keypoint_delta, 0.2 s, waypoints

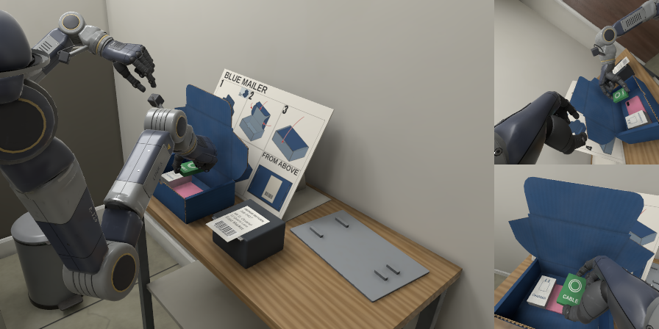R -123 502 942, -28 88 39, 81 0 58, 39, tips 16 10 124, 15 84 126, 6 45 63, -10 43 56, -22 42 51. L -254 346 1096, 54 84 7, -75 44 50, 17, tips 15 -25 124, 15 -69 125, 6 -43 74, -10 -40 66, -21 -39 60. Base. Camera 1402, 2 46 89, 100 -4 0

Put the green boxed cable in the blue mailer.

R491501522506499503478498490t500515499i501485499m500500500r500500500l500500501 L505497499499501501505497495t500500500i500499500m500500500r500500500l500500500 B500500500
